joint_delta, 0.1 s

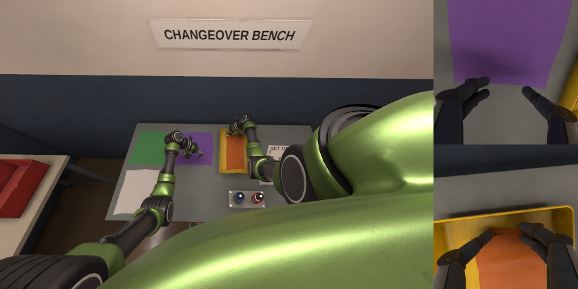R joints 22 16 62 38 -70 76, 578 -366 28, 16 -14 -98, -41 -91 7, 45, tips 0 -31 145, 12 31 146, -12 31 146. L joints -22 15 73 40 -88 89, 496 -26 87, 0 0 -100, -36 -93 0, 54, tips 0 36 146, 12 -35 147, -12 -34 146. Torso joints 820. Base. Head -22 62. Camera 94 -26 957, 43 -17 -88, -37 -93 0

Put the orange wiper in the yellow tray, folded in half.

R500502501487517538493t500504500i500495500m500496500 L500500500500500500501t500500500i500500500m500500500 B500500500
